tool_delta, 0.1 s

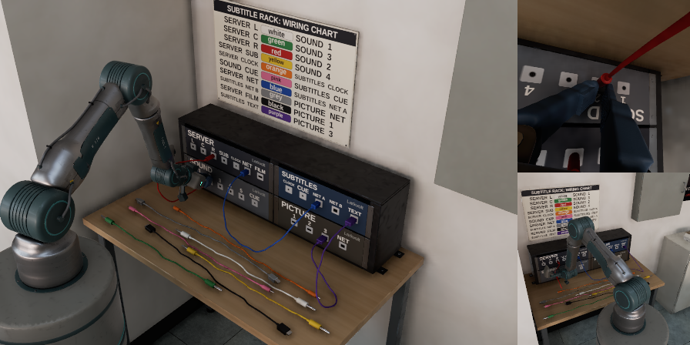R -195 1098 1766, 39 54 75, -82 -15 54, 11. Base. Camera 1170, 0 52 85, 100 1 0

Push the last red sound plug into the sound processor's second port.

R504503496502499502510 B500500500
